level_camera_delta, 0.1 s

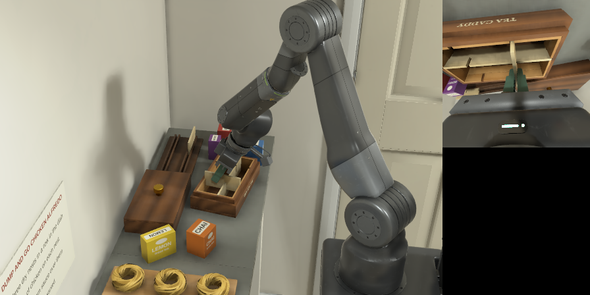R -8 985 1450, -43 89 15, -33 0 -94, 4. Base. Camera 1051, 0 52 85, 100 0 0

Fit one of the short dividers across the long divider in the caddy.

R501501501500500500496 B500500500
